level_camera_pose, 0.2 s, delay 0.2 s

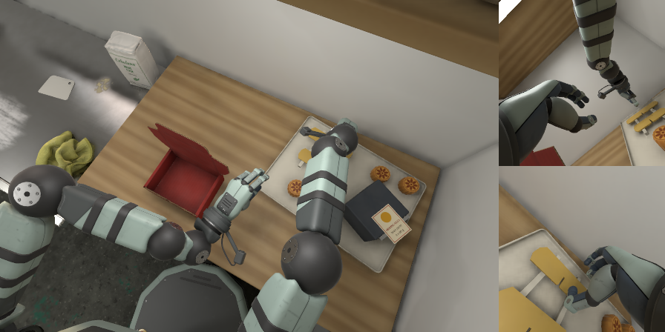R 238 693 340, 1 100 2, 59 -2 81, 31, tips 13 9 91, 13 70 92, 5 36 63, -8 34 56. L 12 570 170, 57 57 60, -30 82 -49, 24, tips 13 -21 104, 20 -58 105, 5 -58 105, -8 -34 56. Base. Camera 1522, -2 94 35, 100 2 0
R560673335501600502559498581031t500500500i500500500m500500500r500500500 L503642293557557560470582451024t500500500i500500500m500500500r500500500 B500500500

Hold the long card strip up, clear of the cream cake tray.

R561681334500600502559498580031 L503643293557557560469582451024
